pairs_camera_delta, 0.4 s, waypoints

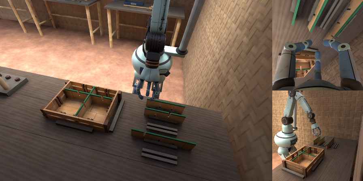R 53 28 653, -10 90 43, -18 41 -89, 36, tips 0 -26 146, 22 13 146, -22 13 146. Base. Camera 1421, 6 -71 -71

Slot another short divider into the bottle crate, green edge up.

position x=+103 y=+67 z=+32 rotation rx=+19.1 ry=+2.9 rz=-0.7 thumb thumb_x=+0 thumb_y=+1 thumb_z=+0 index index_x=-1 index_y=+0 index_z=+0 middle middle_x=+0 middle_y=+0 middle_z=+0 | base forward=+0 left=+0 turn_left=+0.0
